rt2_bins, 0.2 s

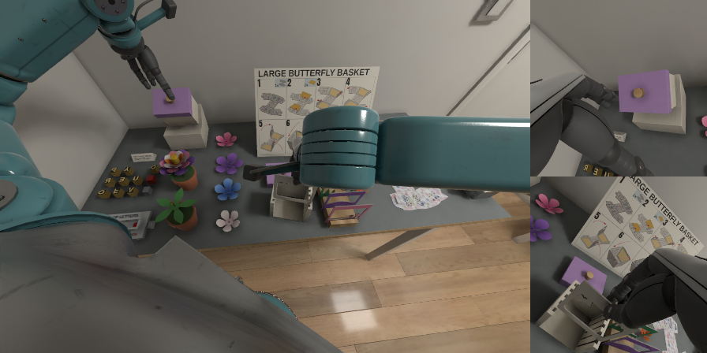R 390 98 200, 4 2 -100, 93 36 4, 0, tips 15 39 124, 21 51 126, 3 51 125. L 409 508 285, 12 -9 -99, -22 -97 6, 96, tips 15 12 123, 21 -106 124, 4 -106 125. Base. Camera 151 38 509, 52 31 -79, 51 -86 0

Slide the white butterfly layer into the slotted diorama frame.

0 128 128 127 130 129 133 255 127 128 129 128 128 128 128 128 128 128 128 128 128 128 128 0 128 128 128 128 128 128 128 128 128 128 128 128
